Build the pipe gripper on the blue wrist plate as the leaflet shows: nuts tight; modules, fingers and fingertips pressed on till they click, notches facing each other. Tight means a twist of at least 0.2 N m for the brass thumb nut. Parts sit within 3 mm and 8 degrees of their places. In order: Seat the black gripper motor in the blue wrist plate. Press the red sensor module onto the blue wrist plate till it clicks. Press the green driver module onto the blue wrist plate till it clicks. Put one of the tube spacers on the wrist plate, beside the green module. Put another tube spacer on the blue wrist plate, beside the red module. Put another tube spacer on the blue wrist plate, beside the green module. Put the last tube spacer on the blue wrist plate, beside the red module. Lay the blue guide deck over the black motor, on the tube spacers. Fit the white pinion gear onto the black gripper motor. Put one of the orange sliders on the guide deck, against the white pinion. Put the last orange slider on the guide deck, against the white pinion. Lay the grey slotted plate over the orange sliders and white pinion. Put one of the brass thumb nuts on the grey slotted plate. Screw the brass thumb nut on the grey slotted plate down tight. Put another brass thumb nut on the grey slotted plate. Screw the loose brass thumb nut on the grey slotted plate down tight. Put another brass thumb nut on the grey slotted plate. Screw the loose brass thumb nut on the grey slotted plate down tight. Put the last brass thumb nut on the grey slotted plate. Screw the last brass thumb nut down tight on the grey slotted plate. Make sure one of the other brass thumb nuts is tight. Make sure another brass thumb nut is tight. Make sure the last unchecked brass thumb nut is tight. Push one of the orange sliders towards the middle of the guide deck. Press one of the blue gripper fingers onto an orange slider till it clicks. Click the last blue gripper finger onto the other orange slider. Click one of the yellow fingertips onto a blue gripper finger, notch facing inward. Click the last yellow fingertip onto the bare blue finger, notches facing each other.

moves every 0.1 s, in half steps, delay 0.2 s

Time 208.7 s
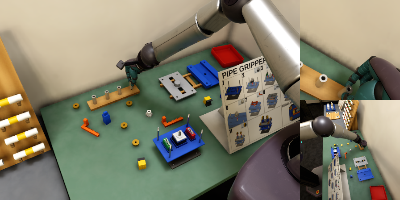C547 R482685451491599496455500589003t515534624i516559625m507546563r490543556l478541551e557572398

R546430383498510499500e541408477
R549432375498512499500e545414474
R549436371498512499500e539420471
R550442369500512500500
R552448365500512500500
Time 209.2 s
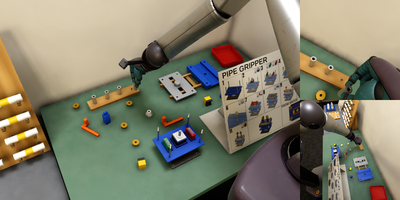C547 R488673436490599496460499592003t516534625i516559625m507546563r490543556l478542551e564554394

R554454364500512500500
R555462362498512499500e513448466
R554470360498512499500e505456469
R554476360499512497500e497466472
R552482363499510497500
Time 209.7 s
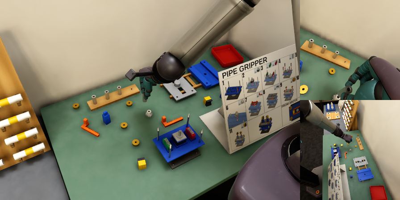C547 R499661407489599497468499595003t516534625i516559625m507546563r490543556l478542551e569540387

R545492384499510497500
R537502412
R524506447500504500500
R512506473
hold
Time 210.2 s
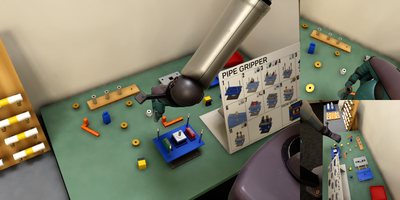C547 R507658384490599498475500597003t516534625i516559625m507546563r490543556l478542551e567535383

hold
hold
hold
R501504498500500496500
R501510498501500494500
R501516498
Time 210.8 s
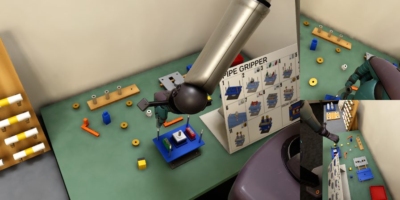C547 R509659380490599498476500597003t516534625i516559625m507546563r490543556l478542551e566536383

R501520498
R501534498
R503548499
R503560499e472564533
R503566499e471570535
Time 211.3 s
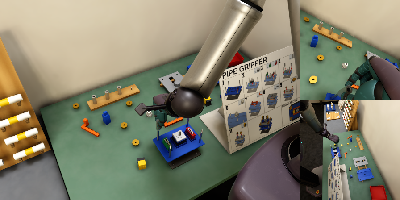C547 R509663379493600498476500597003t516534625i516559625m507546563r490543556l478542551e563539384

R503568499e472572533
R503564499e472568524
R503550499e477554516
R503532499e486536511
Re493518506
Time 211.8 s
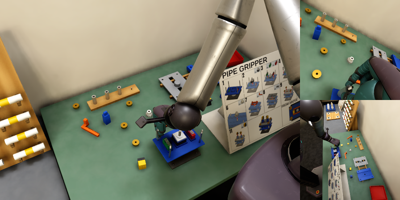C547 R509676380493600498476500597003t516535625i516560625m507546563r490543556l478542551e557552391

hold
hold
hold
Rt501507498i500493498
Rt500502499i500498499
Rt500499500i500501500
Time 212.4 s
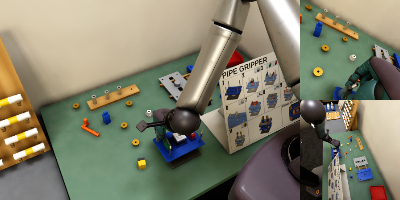C547 R509679380492600498476500597003t516535625i516560625m507546563r490543556l478542551e556556392

Rt500497500i500503500
Rt500495500i500505500
Rt500494500i500506500m500498504r500498503l501498503
Rt499496500i499503500m500497505l500499503
Rm500499508r500498507l500499504
